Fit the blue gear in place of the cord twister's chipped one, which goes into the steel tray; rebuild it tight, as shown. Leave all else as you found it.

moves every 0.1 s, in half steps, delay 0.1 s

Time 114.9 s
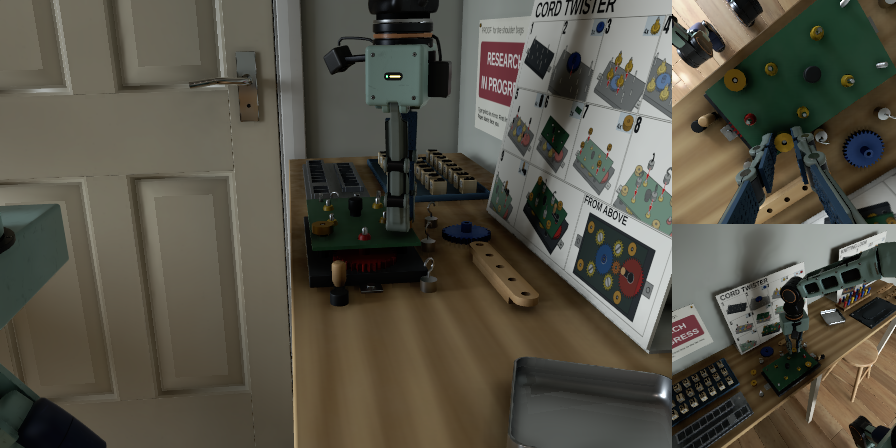C518 R515550418500600500530500595022e444443382

hold
hold
R500502500
R500502500500526500500
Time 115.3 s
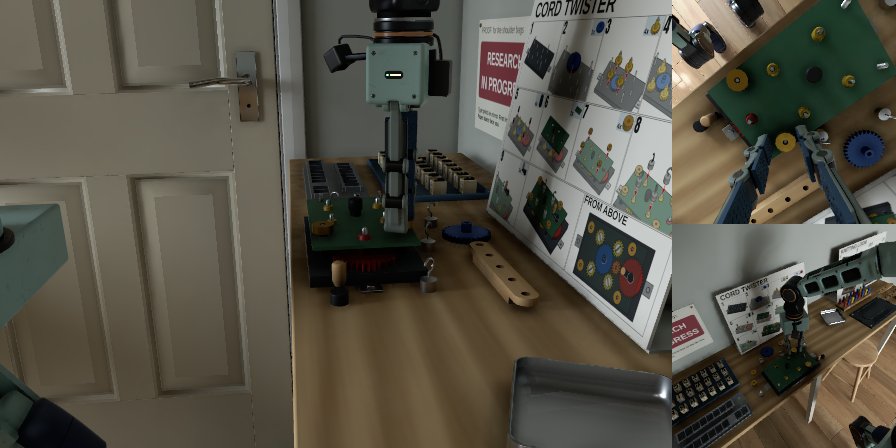C518 R515550417500600500530500595034e444443381

R500500500500570500500e495494513
R500500502500602500500
R500500500500610500500
R500500500498612500500
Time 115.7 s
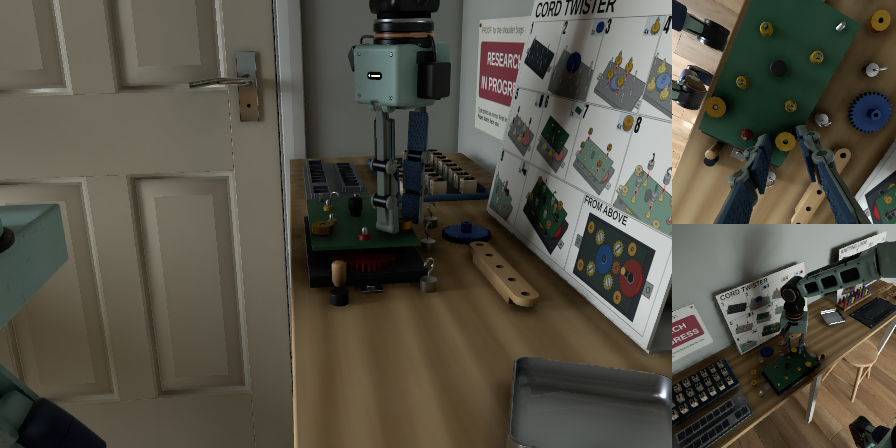C518 R515550417500600500576500565034e443442384

R500500500498610500500
R500500500500610500500
R500500498500612500500
R500498500500612502500
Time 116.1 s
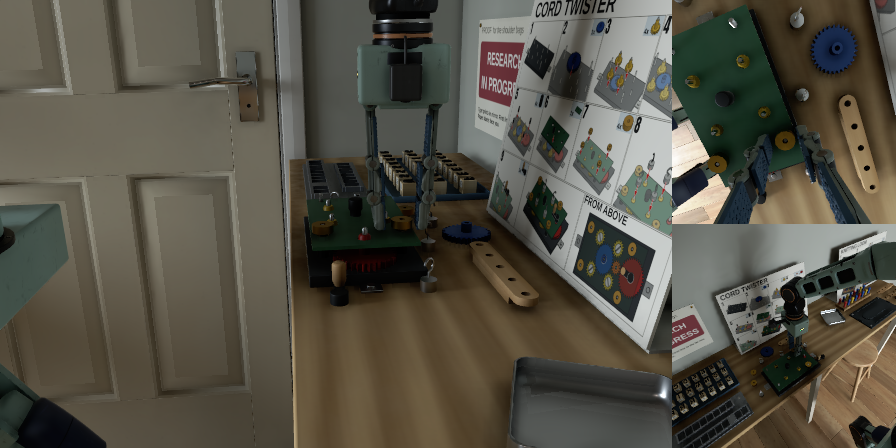C518 R515550417500600500599500486034e441440391

R500500502500610502500
R502500500498612500500
R500500500498610500500
R500500500500610500500
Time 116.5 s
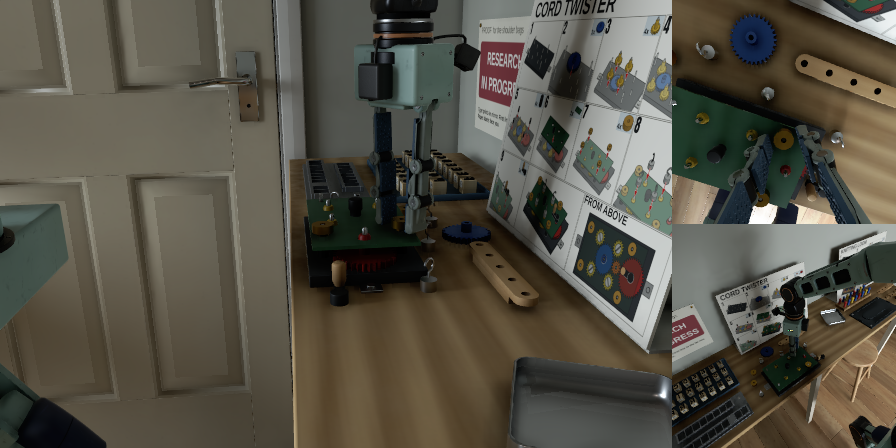C518 R515550417500600500555500416034e440439396

R500500498500610500500
R500500500500610502500
R500500500500610502500
R500500500500610500500
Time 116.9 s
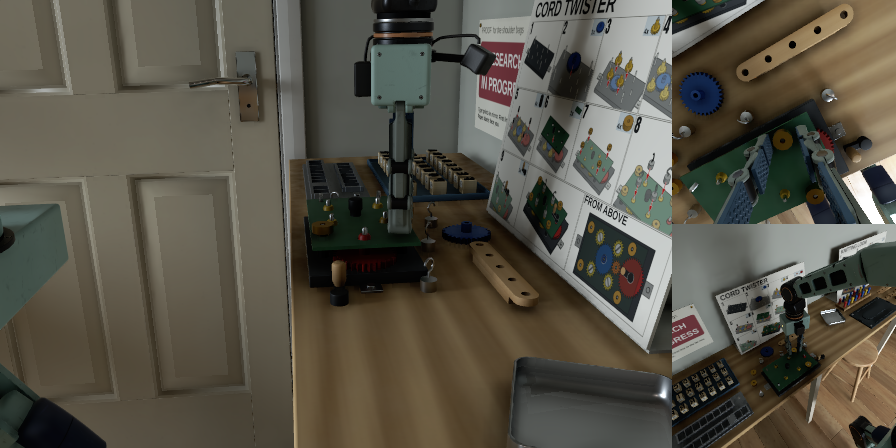C518 R515550417500600500474500403034e439438401

R500500500500612500500
R500500500500610500500
R502500500498610502500
R500500500500612502500
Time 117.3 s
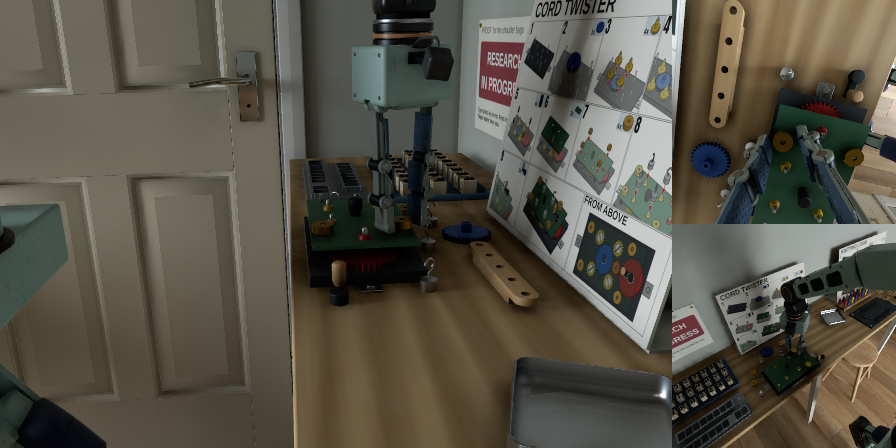C518 R515550417500600500411500455034e438438406

R500500500500610500500e497500514
R500500500498612500500
R500500500500612500500
R500500500500610500500
